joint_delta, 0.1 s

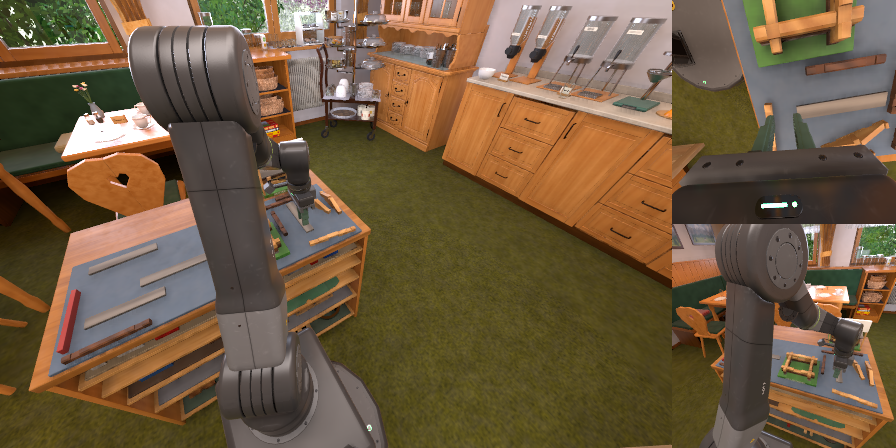R joints 26 31 91 1 58 -111, 442 -256 873, 0 1 -100, 100 -8 0, 26. Torso joints 357. Base. Camera -99 -45 1402, 61 -38 -70, -53 -85 0

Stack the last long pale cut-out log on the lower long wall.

R563517495494485450500 B500500500
